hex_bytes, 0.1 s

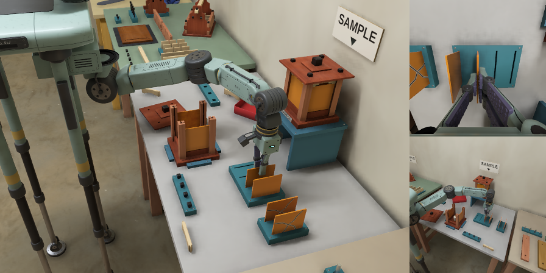R 190 770 883, 0 100 0, -29 0 96, 2. Base. Camera 859, 1 59 81, 100 -2 0

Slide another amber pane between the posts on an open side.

8008007EE800800800FFE800800800
